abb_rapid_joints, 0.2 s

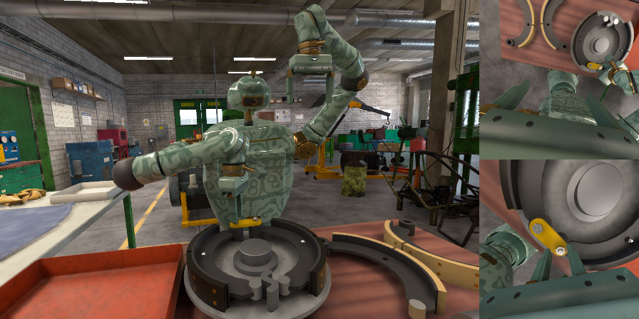R joints 98 31 -74 123 -135 131 162, 417 -100 113, 0 0 -100, 87 -48 0, 30. L joints 164 29 -98 88 -95 144 -172, 389 137 437, 0 0 -100, 0 -100 0, 110. Torso joints 201. Base. Camera 1017 -167 358, -98 14 -14, 14 99 -4
T_ROB_R: MoveAbsJ [97.9,31.4,-73.6,122.8,-135.4,130.6,162.4], vmax, fine, tool0;
T_ROB_R: g_MoveTo 30.0;
T_ROB_L: MoveAbsJ [163.7,29.0,-98.3,88.2,-94.9,144.2,-171.5], vmax, fine, tool0;
T_ROB_L: g_MoveTo 110.0;
Set_torso [200.6];
Set_base [0.0,0.0,0.0];

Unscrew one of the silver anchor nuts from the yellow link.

T_ROB_R: MoveAbsJ [97.0,31.5,-74.1,122.9,-136.0,129.9,162.6], vmax, fine, tool0;
Set_base [0.1,0.0,0.0];
